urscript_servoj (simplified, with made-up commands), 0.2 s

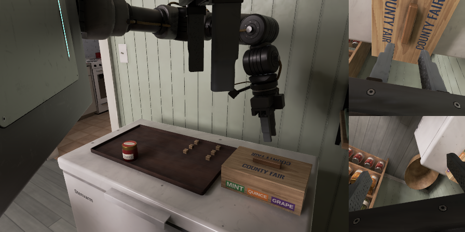R joints 124 3 -83 127 -75 32 -140, 317 -16 418, 0 0 -100, 0 100 0, 110. L joints 84 41 -92 93 -73 -7 98, 576 275 177, 15 -14 -98, 68 74 0, 36. Torso joints 879. Camera 250 -279 459, 9 93 -34, 99 -11 -4
right: servoj([2.1591, 0.0599, -1.4492, 2.2131, -1.3037, 0.5512, -2.4451])
right: rq_move(0)
left: servoj([1.4680, 0.7143, -1.6053, 1.6248, -1.2669, -0.1147, 1.7168])
left: rq_move(171)
set_torso([0.879])

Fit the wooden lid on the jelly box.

halt
